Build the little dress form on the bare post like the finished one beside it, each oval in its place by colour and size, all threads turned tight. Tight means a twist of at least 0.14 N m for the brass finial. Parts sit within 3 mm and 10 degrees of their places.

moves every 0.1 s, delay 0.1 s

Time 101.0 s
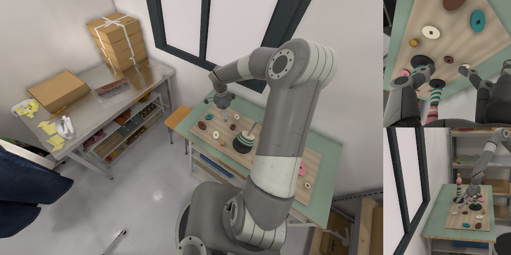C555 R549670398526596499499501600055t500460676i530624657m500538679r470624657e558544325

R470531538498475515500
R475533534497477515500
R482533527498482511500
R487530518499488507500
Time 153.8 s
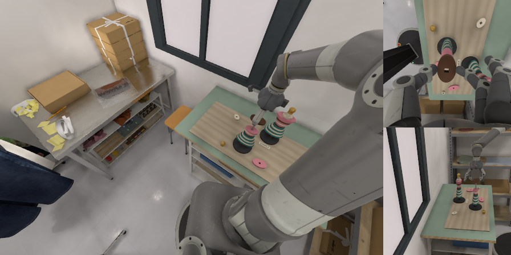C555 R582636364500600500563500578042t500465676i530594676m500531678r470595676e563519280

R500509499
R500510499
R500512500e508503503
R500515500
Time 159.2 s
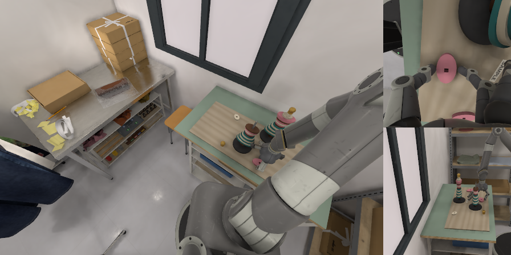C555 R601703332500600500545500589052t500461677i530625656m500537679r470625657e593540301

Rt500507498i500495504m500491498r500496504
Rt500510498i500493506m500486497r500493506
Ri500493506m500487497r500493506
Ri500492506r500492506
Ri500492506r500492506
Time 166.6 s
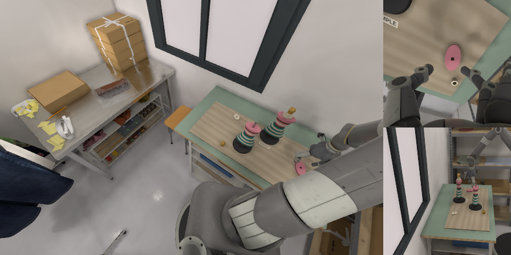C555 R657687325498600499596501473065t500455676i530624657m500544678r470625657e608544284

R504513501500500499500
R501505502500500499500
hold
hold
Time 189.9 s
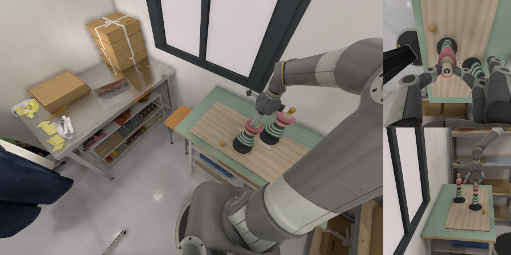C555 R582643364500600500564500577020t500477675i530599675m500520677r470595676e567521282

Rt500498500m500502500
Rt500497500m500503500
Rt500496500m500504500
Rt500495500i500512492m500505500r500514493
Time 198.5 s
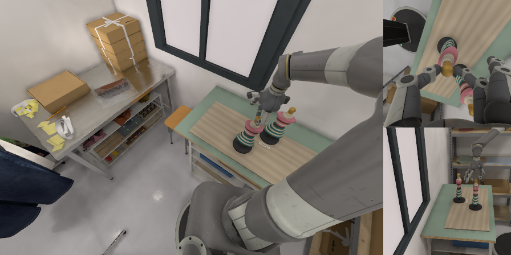C555 R582636363500600500532500595026t500474675i530599675m500523677r470595676e568520277

R498499500500549500500
R499499500500550500500e496499501
R499499500500550500500
R499499501500549500500
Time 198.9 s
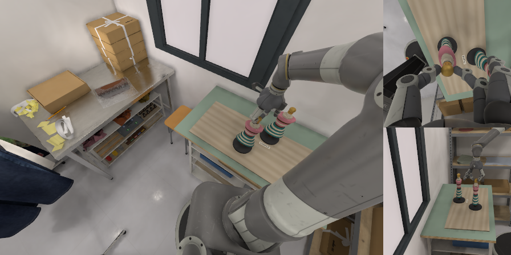C555 R582636363500600500593500537026t500474675i530599675m500524678r470595676e565519278

R499499501500549500500
R499499501500550500500
R499499501500550500500
R499499501500549499500
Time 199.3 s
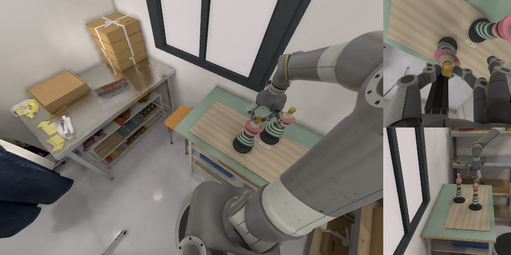C555 R582636363499600500596501471026t500474675i530599675m500524678r470595676e563519279

R499499501500549499500
R499499501500550500500e499500500
R499499501500550500500
R500500500500549500500
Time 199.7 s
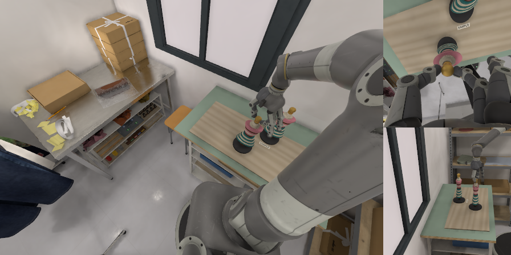C555 R582636363500600500549500413026t500475675i530599675m500524678r470595676e561519280

R499499501500546500500
R499499501500541500500
R500500501500530500500t500503499m500494498
R500500500500515500500t500501500m500499500
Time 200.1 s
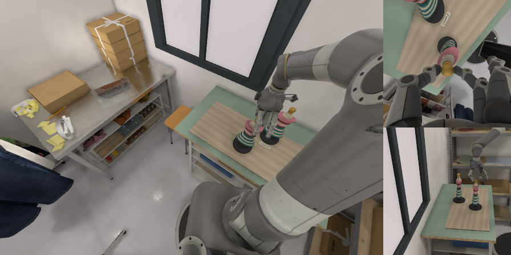C555 R582636363500600500480500402026t500475675i530599675m500524678r470595676e559519280

R499499501t500499500m500501500
R499499501500501500500t500497500m500502500
R500500500500500500500t500497500m500502500
hold
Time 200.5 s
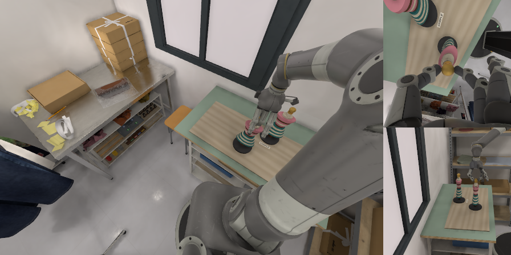C555 R582636363500600500467500406030t500473675i530599675m500526678r470595676e559519280

hold
Rt500499500i500508495r500510495
R500500500500498500500t500497500i500515491m500503500r500519490
R500499500500487500500t500496501i500519487r500523486
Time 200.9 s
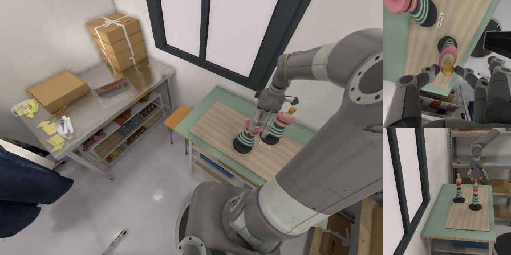C555 R582636363500600500467500405033t500471675i530603673m500527678r470600674e559519280

R500499499500474500500i500514490r500515490
R500499499500463500500i500510492r500510491
R500499499500455500500t500499500i500507494r500508493
R501499499500452500500r500505496e506500497
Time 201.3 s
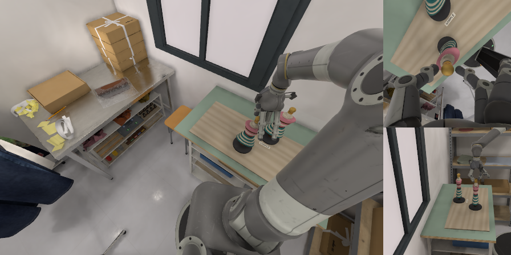C555 R582636363500600500512500401039t500468676i530621660m500530678r470619662e559518280

R500499500500451500500i500503497r500503497
R501499500500451500500r500504496
R500499500500451500500r500503497
R500499500500451500500
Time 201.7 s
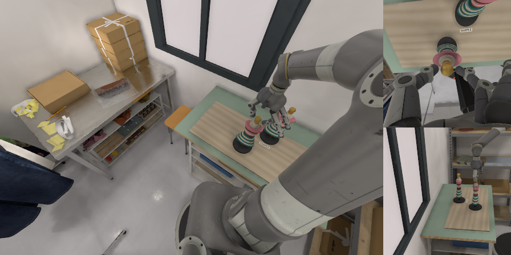C555 R582636363500600500577500436039t500468676i530624657m500530678r470623658e561519279

R500500500500451500500
R501500500500451500500e507501498
R500500500500451500500
R500500501500451500500
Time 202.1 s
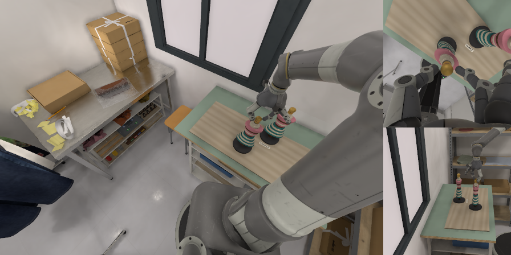C555 R583636363500600500600500507039t500467676i530625657m500530678r470624657e563519279

R500500501500451500500
R499500501500452500500
R499500500500452500500e509502498
R500500500500451500500
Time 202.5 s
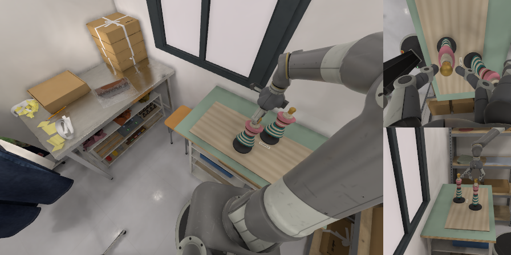C555 R582636364500600500567500574039t500467676i530625657m500530678r470624657e565519278

R500500500500450500500
R499500500500450500500
R499500500499449500500
R500500499499449500500e513503498
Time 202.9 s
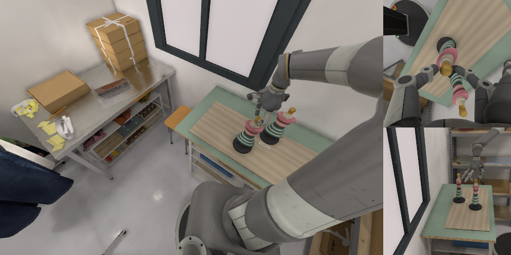C555 R582636364500600500496500600039t500467676i530625657m500530678r470624657e569520277

R500500499500449500500
R500500499500449500500
R499500500500449500500
R500500500500449500500e517506496
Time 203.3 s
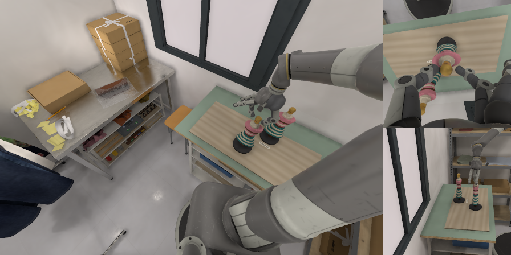C555 R582636363500600500426500567039t500467676i530625657m500530678r470624657e574521276

R500500499500449500500t500505500m500495500
R500500499500448500500
R500500500500449500500t500505500m500495500
R500500500500457500500t500501500m500495500
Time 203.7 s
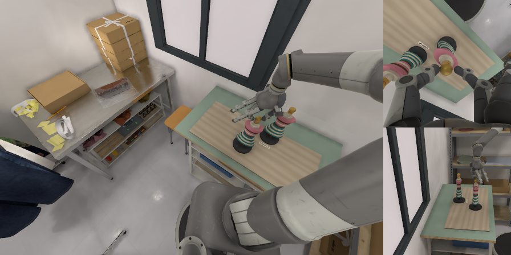C555 R582635363500600500400500493033t500470676i530625657m500526678r470624657e582524274

R500500500499468500500m500495500e515507498
R499500500499483500500t500502499m500498499
R499500500500499500500t500506499i500497503m500494498r500497503
R500500500500516500500t500509497i500493506m500491496r500493506
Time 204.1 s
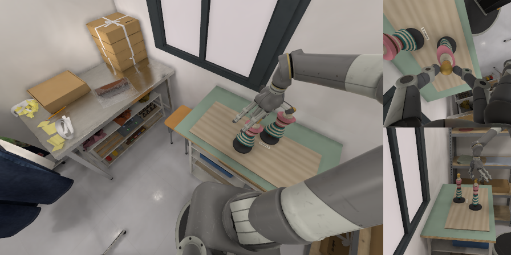C555 R582635363500600500411500455029t500471676i530625657m500524678r470624657e588526273

R500500500500530500500i500493506m500489496
R499500500500542500500t500509497i500492506m500489496r500492506
R499499500500551500500t500508498i500492506r500492506
R499499500500554500500i500492506r500492506e483493504
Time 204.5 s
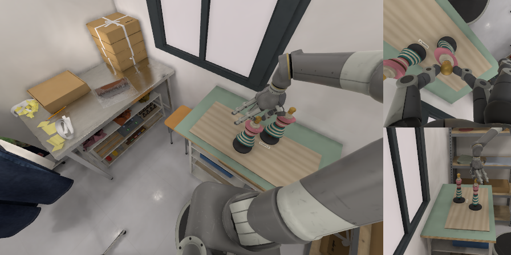C555 R582636363500600500400500505027t500473676i530616664m500523677r470616664e582524274

R499499500500554500500i500492505r500492505
R499500500500552500500i500492505r500492505
R499499500500551500500i500492505r500492505
R499499500500551500500i500492505r500492505
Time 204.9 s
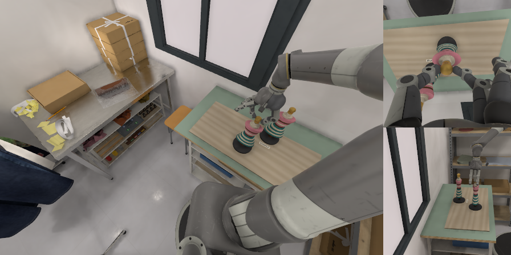C555 R582636363500600500443500582027t500472676i530605671m500523677r470605671e573521276

R500500500501552500500i500492504r500493504
R499500500501552500500e492498501
R499499500500551500500
R500500501500551501500i500496501r500498501
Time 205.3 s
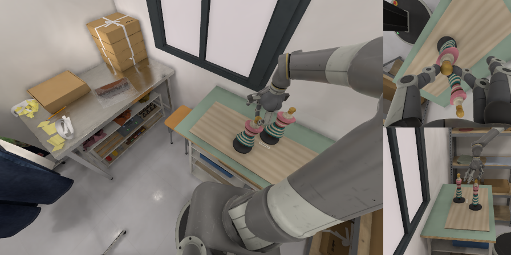C555 R582636363500600500510500600027t500473676i530598675m500523677r470599675e570520277

R499500501501551501500
R499499500501550500500
R499499501500549500500
R499500501500549500500
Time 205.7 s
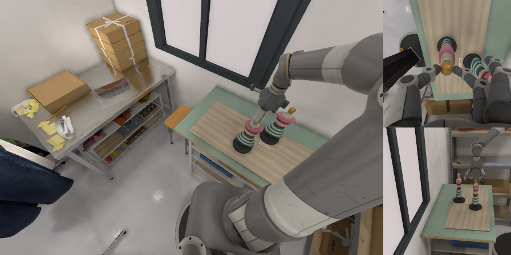C555 R583636363500600500577500564027t500473676i530594676m500523677r470598675e566519278

R499500501500549500500
R499499500500549500500
R499499501500549500500e497499500
R500499501500549499500
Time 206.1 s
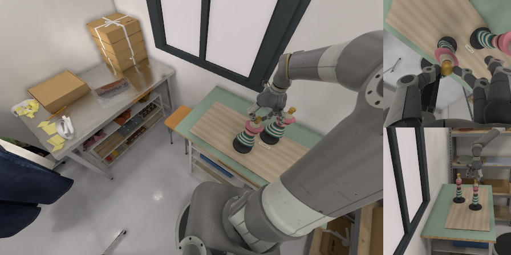C555 R582636363499600500600501493027t500473676i530594676m500523678r470598676e563519279

R500500501500549499500
R500500501501549500500
R500499500501548500500
R500499500500548500500
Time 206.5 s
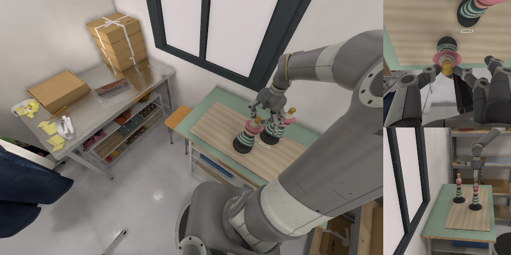C555 R582636363500600500561500421027t500473676i530594676m500523678r470598676e560518279

R500500501500549500500
R500500500500549500500
R500499500500545500500
R500499500500538500500e501500500
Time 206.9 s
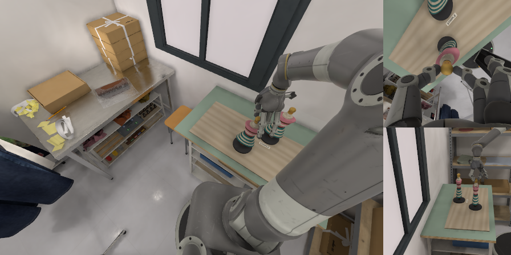C555 R582636363500600500500500400027t500473676i530594676m500523678r470598676e559518280

R500500500500527500500t500504499m500494499
R500500500500513500500t500499500m500499500
Rt500498500m500501500
Rt500497500m500503500
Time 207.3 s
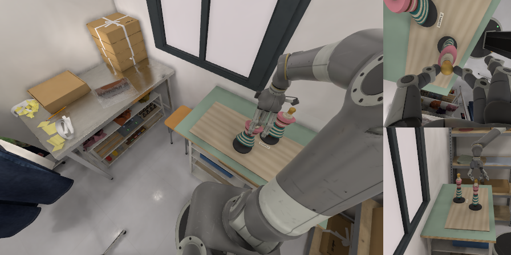C555 R582636363500600500467500406029t500472676i530594676m500525678r470598676e559518280

R500500499500500500500
Rt500498500i500502499r500502499
Ri500510495m500501500r500509495
R500500500500493500500t500497500i500513493m500503500r500513492
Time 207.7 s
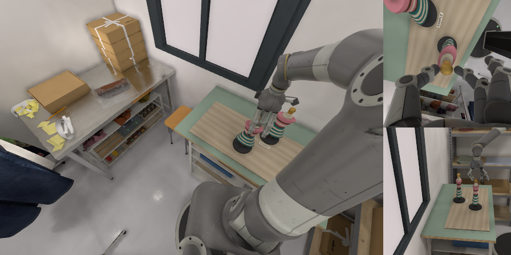C555 R582636363500600500467500406034t500470676i530597675m500527678r470600674e559518279

R501500500500479500500i500515492m500503500r500515490
R501500500500466500500i500518489r500515489
R500500500500457500500i500515490r500513490
R500500500500453500500i500512491m500501500r500510493
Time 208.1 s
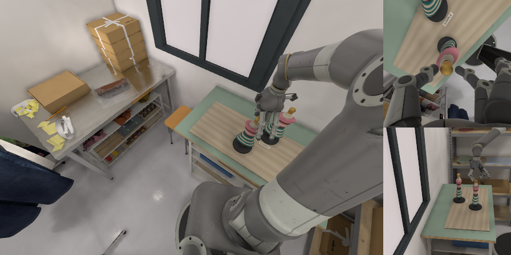C555 R582636363500600500514500401039t500467676i530617663m500530678r470618662e560518279

R501500500500451500500r500506495
R500500501500451500500i500504497
R500500501500451500500i500502498r500501499
R500499500500451500500r500501499e507502498
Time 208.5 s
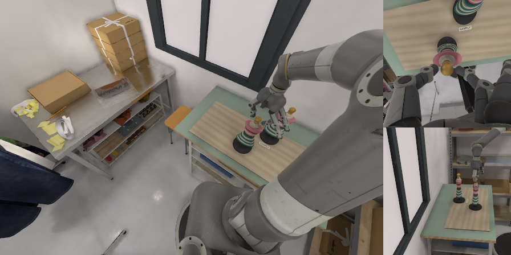C555 R582636363500600500572500431040t500467676i530624657m500530678r470624658e561519279

R501499500500451500500
R501500500500451500500
R500500501500451500500i500503497
R499500501500451500500i500503497
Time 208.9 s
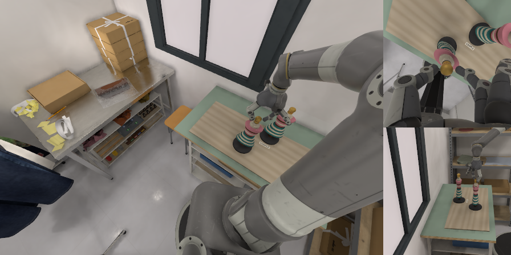C555 R582636363500600500600500500040t500467676i530620661m500530678r470624657e563519279

R500500501500452500500i500503497
R500500500500452500500i500503497e508501498
R500500500500451500500i500506494
R500500500500451500500
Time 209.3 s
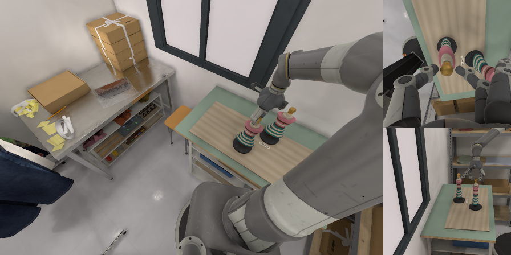C555 R582636363500600500573500569040t500467676i530618663m500530678r470624657e566519278

R499500501500451500500i500507494
R499500500500450500500
R500500500500449500500i500503497e511502497
R500500500500449500500i500503497
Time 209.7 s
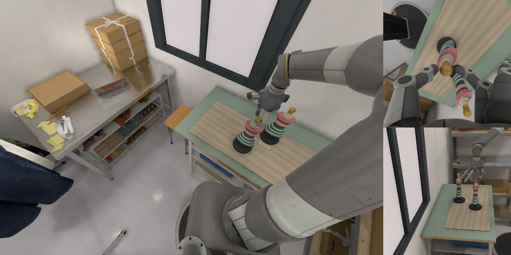C555 R582636363500600500504500600040t500467676i530623659m500530678r470624657e568520277

R500500500500449500500
R499500499500449500500i500505496
R499500499500449500500e515505496
R500500499499449500500i500503497
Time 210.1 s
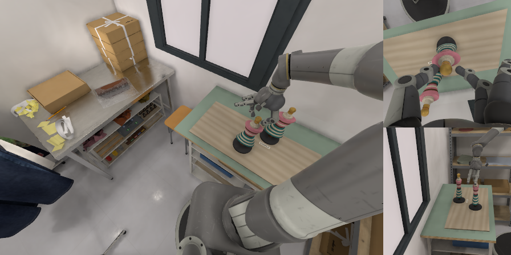C555 R582636363500600500431500572040t500467676i530623658m500530678r470624657e573521276

R501500500500449500500t500502500m500498500
R499500500500449500500t500511500m500490500
R499500499500448500500t500503499i500499501m500496499r500499501e520508496
R500500499500453500500t500506498i500494505m500492497r500496504
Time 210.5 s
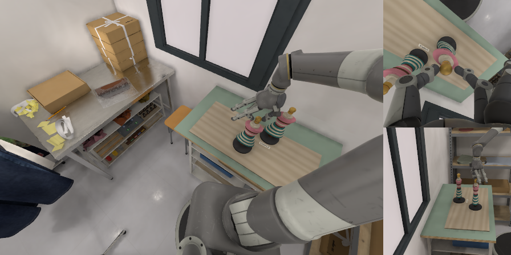C555 R582636363500600500400500501032t500471676i530625657m500526678r470624657e580523274

R500500500500462500500t500507497i500493506m500491496r500493506
R499500500500477500500i500493506r500492506
Rt500507498i500492506m500491498r500492506
R500500500500510500500i500492506m500492498r500492506
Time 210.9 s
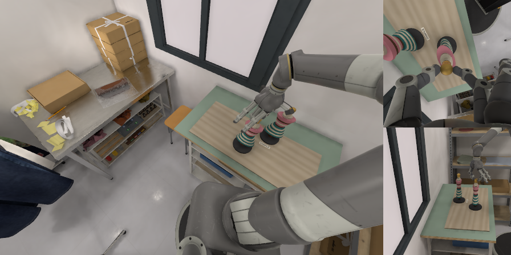C555 R582636363500600500411500455027t500472675i530618663m500523676r470617663e587526273

R499500500500525500500i500492506r500492505
R499500501500538500500i500492505r500492505
R499500501500548500500i500492505m500492498r500492505e485494505
R500500501500552500500i500493504r500492505
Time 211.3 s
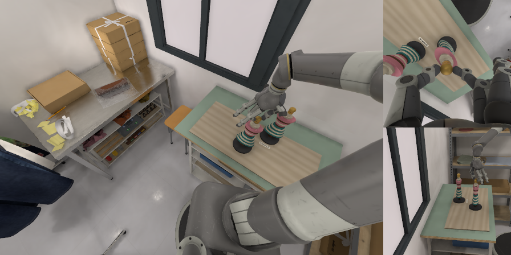C555 R582636363500600500400500497027t500472675i530608670m500522677r470607669e583524274

R500500500500553500500i500493504r500492505
R500500500500553500500i500494503r500492504
R500500501500552500500
R500500500500551500500i500496502m500492498
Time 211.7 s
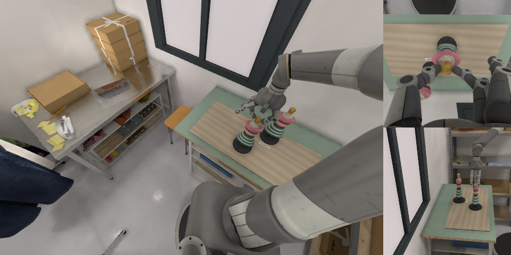C555 R582636363500600500437500578027t500472675i530599674m500522677r470597675e573521276

R500500500500551500500i500496502r500497501
R499500500500551500500e493498502
R499500500500551500500
R500500500500551500500
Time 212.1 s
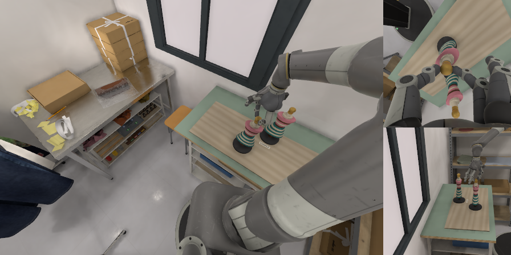C555 R582636363500600500502500600027t500472675i530596676m500522677r470594676e570520277

R499500500500551500500
R499500500501551500500
R500500500501550500500
R500500500500549500500
